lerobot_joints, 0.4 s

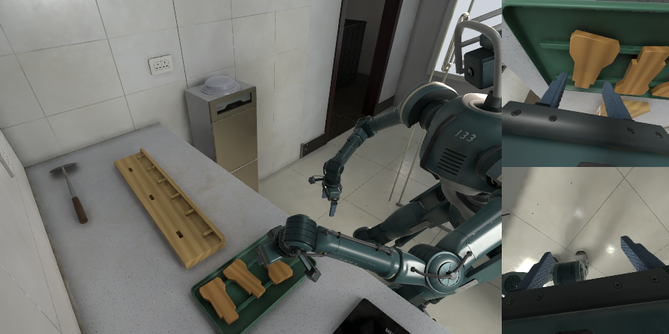R joints 19 50 -53 109 45 -81 48, 336 -246 157, 0 0 -100, 0 -100 0, 110. L joints 66 23 -30 55 63 -93 -50, 649 214 433, 22 -44 -87, 90 44 0, 58. Torso joints 248. Base. Camera 709 685 1057, -3 -81 -58, -100 5 -3
{"right_j1.pos": 18.9, "right_j2.pos": 50.0, "right_j3.pos": -52.9, "right_j4.pos": 109.3, "right_j5.pos": 44.7, "right_j6.pos": -80.8, "right_j7.pos": 48.3, "right_grip.pos": 100, "left_j1.pos": 65.8, "left_j2.pos": 22.9, "left_j3.pos": -30.2, "left_j4.pos": 54.9, "left_j5.pos": 63.3, "left_j6.pos": -92.8, "left_j7.pos": -49.6, "left_grip.pos": 52, "t1.pos": 248.4, "forward.pos": 0.0, "left.pos": 0.0, "turn_left.pos": 0.0}

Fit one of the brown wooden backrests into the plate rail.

{"right_j1.pos": 18.9, "right_j2.pos": 50.0, "right_j3.pos": -52.9, "right_j4.pos": 109.3, "right_j5.pos": 44.7, "right_j6.pos": -80.7, "right_j7.pos": 48.3, "right_grip.pos": 100, "left_j1.pos": 63.6, "left_j2.pos": 22.6, "left_j3.pos": -30.4, "left_j4.pos": 54.4, "left_j5.pos": 62.8, "left_j6.pos": -90.4, "left_j7.pos": -50.7, "left_grip.pos": 52, "t1.pos": 248.4, "forward.pos": 0.0, "left.pos": 0.0, "turn_left.pos": 0.0}
